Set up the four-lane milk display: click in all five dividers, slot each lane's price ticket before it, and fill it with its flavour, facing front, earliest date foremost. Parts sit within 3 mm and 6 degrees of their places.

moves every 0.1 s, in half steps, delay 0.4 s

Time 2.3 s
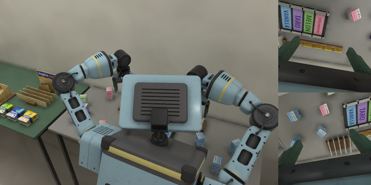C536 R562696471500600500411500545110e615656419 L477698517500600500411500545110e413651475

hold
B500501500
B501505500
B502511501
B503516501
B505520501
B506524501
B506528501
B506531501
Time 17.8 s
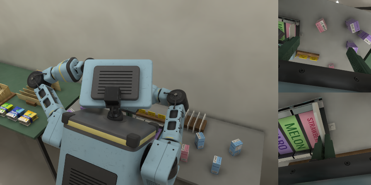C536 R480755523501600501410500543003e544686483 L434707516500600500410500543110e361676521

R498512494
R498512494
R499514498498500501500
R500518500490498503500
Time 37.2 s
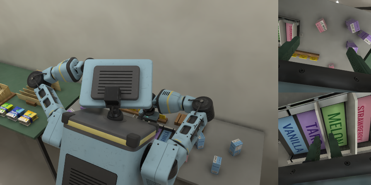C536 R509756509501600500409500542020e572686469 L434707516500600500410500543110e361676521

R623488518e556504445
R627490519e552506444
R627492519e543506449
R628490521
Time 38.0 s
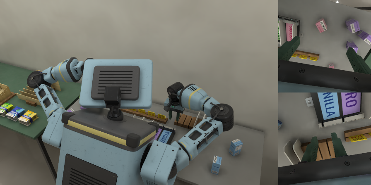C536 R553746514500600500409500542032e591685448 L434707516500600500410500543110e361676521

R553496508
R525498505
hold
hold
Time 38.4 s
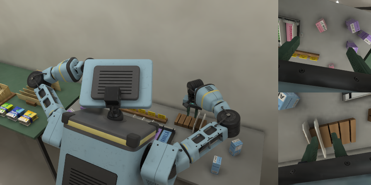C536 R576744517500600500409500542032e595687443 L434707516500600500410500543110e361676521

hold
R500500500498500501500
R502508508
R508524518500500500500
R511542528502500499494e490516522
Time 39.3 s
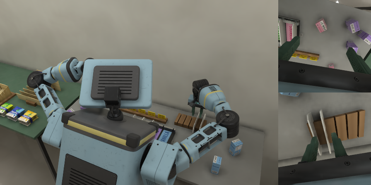C536 R581749521500600500409500542027e593690446 L434707516500600500410500543110e361676521

R501538497
R502522499
R500510500
hold
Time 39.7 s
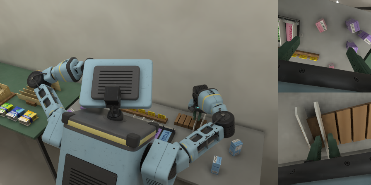C536 R582762525500600500409500542016e592695450 L434707516500600500410500543110e361676521

hold
R500500500500500500484
hold
hold
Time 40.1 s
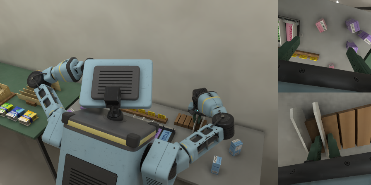C536 R582765524500600500409500542016e592697450 L434707516500600500410500543110e361676521

hold
hold
hold
R500482500
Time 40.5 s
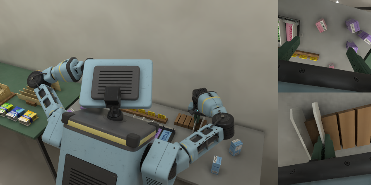C536 R582765525500600500409500542003e592697450 L434707516500600500410500543110e361676521

R500464500
R497450499
R487448493
R464464486
R438488476
R414500466e503486495
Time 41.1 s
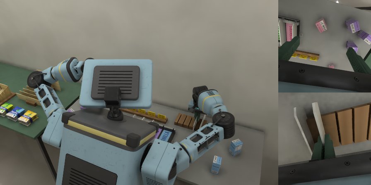C536 R582758524500600500409500542003e592694449 L434707516500600500410500543110e361676521

R399502458e499486498
R392504456e495492504
R392504456e488488514
R390504457e485490519
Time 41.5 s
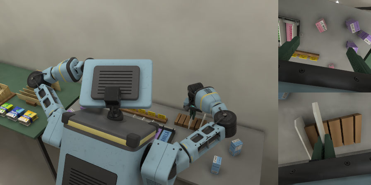C536 R569754520500600500409500542003e593690447 L434707516500600500410500543110e361676521

R392502456e477490528
R401502458e474492531
R411502463
R433502475
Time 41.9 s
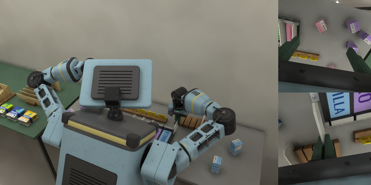C536 R545755510500600500409500542003e590688450 L434707516500600500410500543110e361676521

R457500484
R481500491
hold
hold
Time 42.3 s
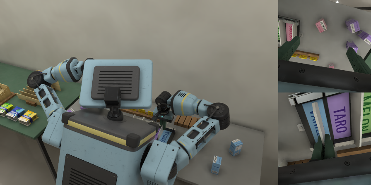C536 R527755503500600500409500542003e586686455 L434707516500600500410500543110e361676521

hold
R500504500507500496500
R498508501515500493500
R498512501511500494500
R500516500
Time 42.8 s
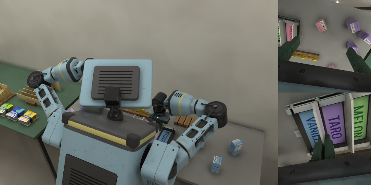C536 R524755502500600500409500542003e584686458 L434707516500600500410500543110e361676521

R499518498
R498514494
R499512496
R500514500498500501500
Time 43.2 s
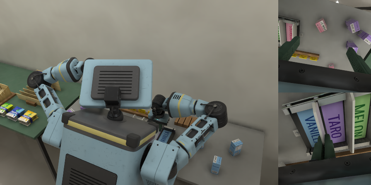C536 R523757502504600507409501542003e584687458 L434707516500600500410500543110e361676521

R501518502491500505500
R501520504487500506500
R501520502491500505500
R500520500496500501500
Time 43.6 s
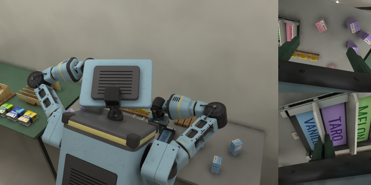C536 R523760501504600507409501542003e584688458 L434707516500600500410500543110e361676521

R500516500
hold
R501506502
R501498502
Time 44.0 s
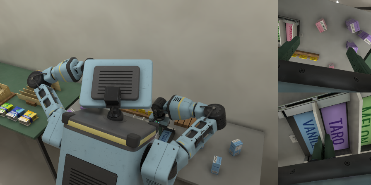C536 R523764502500600500409500542003e584691459 L434707516500600500410500543110e361676521

R501496502
hold
hold
R500498500500500500517
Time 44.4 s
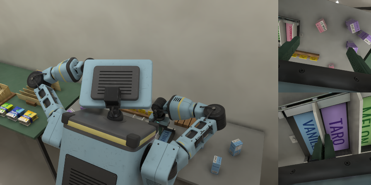C536 R523764502500600500409500542003e584691459 L434707516500600500410500543110e361676521

hold
R500482500e499484498
R500464500e499476496
R502446499e500468492
R509440501
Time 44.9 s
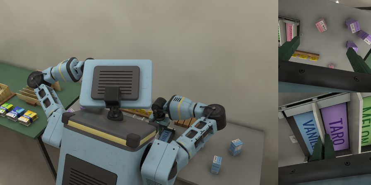C536 R523764502500600500409500542016e584691459 L434707516500600500410500543110e361676521

R536456508
R565476513500500500512
R592486519
R610488524
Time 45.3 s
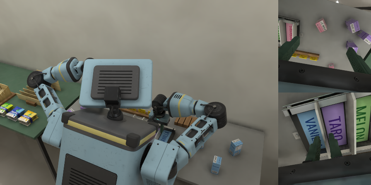C536 R524755502500600500409500542020e584685457 L434707516500600500410500543110e361676521

R619488525e530502455
R619488525
R619486525
R619488524
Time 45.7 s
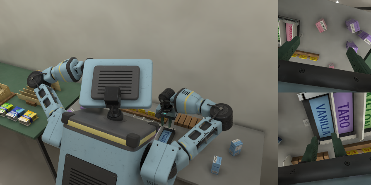C536 R540749505500600500409500542032e592686448 L434707516500600500410500543110e361676521

R612488523
R598490519
R572492515
R547496510
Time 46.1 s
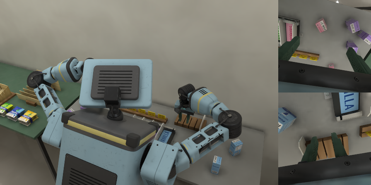C536 R563747509500600500409500542032e596686441 L434707516500600500410500543110e361676521

R523498505
hold
hold
hold
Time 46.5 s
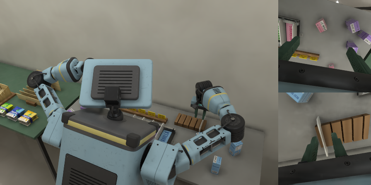C536 R585744513500600500409500542032e597688438 L434707516500600500410500543110e361676521

hold
R506516513e493498513
R512532526500500500494
R514550531
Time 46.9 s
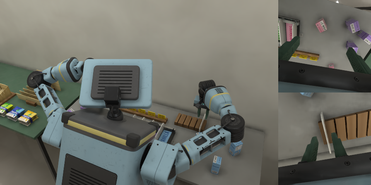C536 R587744514500600500409500542032e597688438 L434707516500600500410500543110e361676521

R512562532500500500490
R508564518
R504556505
R500542500
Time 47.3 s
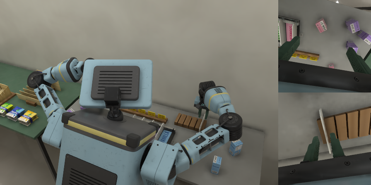C536 R589749517500600500409500542026e596689441 L434707516500600500410500543110e361676521

R500530500
R500516500
hold
R500500500
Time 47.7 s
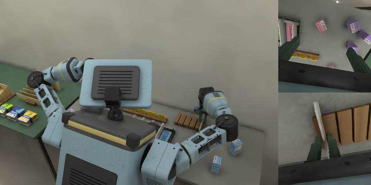C536 R590763521500600500409501542016e594696446 L434707516500600500410500543110e361676521

R500500500500500500484
hold
hold
hold
hold
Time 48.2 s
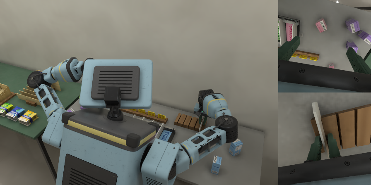C536 R590765521500600500409501542016e594697446 L434707516500600500410500543110e361676521

hold
R500478500 L514510510500502500500
R500456500 L530524522500508500460
R495444497 L549538535500522500460
R485446492 L562548545500538500460
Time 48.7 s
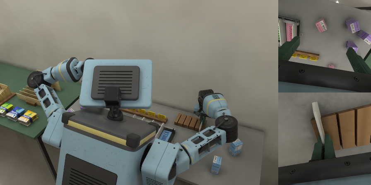C536 R590765521500600500409501542003e594697446 L434707516500600500410500543110e361676521

R455466478e505474484 L571556551500558500500e560510538
R427492462 L576560556500572500500
R405504450 L579560557502578499500
R390506444 L579562557501580497460
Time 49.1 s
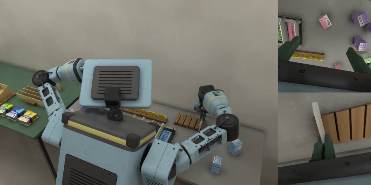C536 R589755520501600500409501542003e595694445 L442713521500600500415500553110e366677525

R383506440 L579560557501580497460
R383506440e495488506 L579560557502580499460e575530525
R388506443 L579560557502580499473e576528520
R398506448 L579560557500578500500e578530515
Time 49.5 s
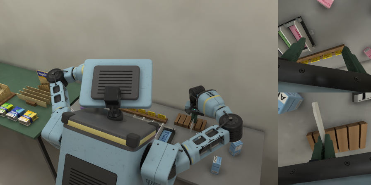C536 R569753510501600500409501542003e597690440 L461728535500600499462501592072e385683536

R423506461 L574556554500564500500e579530511
R450504476 L566550549502546499500e569528506
R476502489 L551540536501526497500e553520502
L535528525501512497500
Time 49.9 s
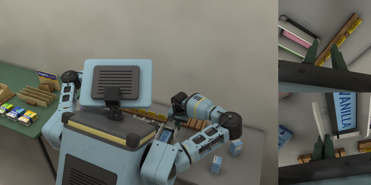C536 R547754499501600500409501542003e596688441 L476740545500600499514501599030e398689540

L517512514
R500498500 L506502505
hold
hold
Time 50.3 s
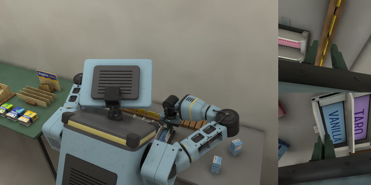C536 R538755495500600500409500542003e594687445 L490750555500600499543501590030e415695541

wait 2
R498504501507500496500 L515512493
R498508501515500493500 L529526487500502500493
R500514500511500496500 L529542487
R502518499504500499500 L522550491500500500490
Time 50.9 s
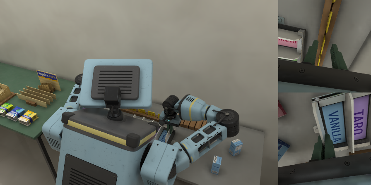C536 R538755495500600500409500542003e594687445 L491751556500600500543500590030e415695541

R499516498 L511546494
R497514497 L502532499
R496512495 L500516500
R499514498498500501500 L500504500500500500484
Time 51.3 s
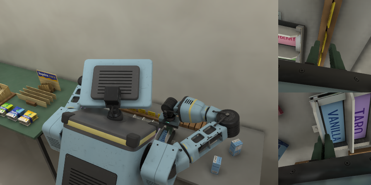C536 R538757495503600507409500542003e594687444 L495756553500600500544500590023e419698541

R501518502491500505500
R501520504485500507500
R501520502
R500520500
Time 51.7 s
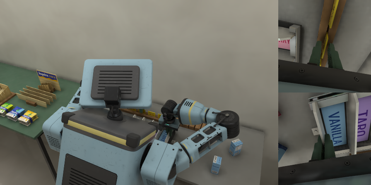C536 R537760494504600507409500542003e594690445 L497763553500600500544500590010e421702540

R500516500500500500500
hold
R500506500
R500498500
